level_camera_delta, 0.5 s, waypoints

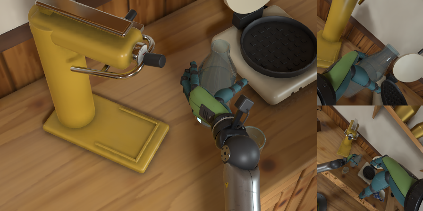R 323 536 537, 0 100 0, -70 0 71, 96, tips 15 -12 123, 21 106 124, 4 106 125, -13 107 122, -28 104 102. L 121 895 708, 36 24 90, 93 0 -37, 96, tips 15 12 123, 21 -106 124, 4 -106 125, -13 -107 122, -28 -104 102. Camera 1042, -1 82 57, 100 1 0

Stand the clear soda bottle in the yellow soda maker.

R500500500 L499500501500500500495t500493501i500508501m500507500r500508500l500505503
